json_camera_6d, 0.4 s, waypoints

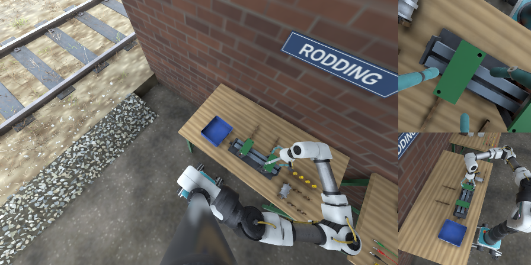R 511 190 914, 0 37 93, -79 -57 22, 93, tips 0 -53 200, 46 26 199, -46 27 200. Base. Camera 1119, -1 -36 -93
{"arm": {"position": [0.511, 0.190, 0.914], "rotation": [-0.610, 0.738, -0.288, -0.793, -0.567, 0.224], "gripper": 0.093, "thumb": [0.000, -0.053, 0.200], "index": [0.046, 0.026, 0.199], "middle": [-0.046, 0.027, 0.200]}, "base": [0.000, 0.000, 0.000]}

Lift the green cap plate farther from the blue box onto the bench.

{"arm": {"position": [0.512, 0.212, 0.967], "rotation": [-0.610, 0.738, -0.288, -0.793, -0.567, 0.225], "gripper": 0.094, "thumb": [0.000, -0.053, 0.199], "index": [0.046, 0.026, 0.199], "middle": [-0.046, 0.027, 0.200]}, "base": [0.000, 0.000, 0.000]}
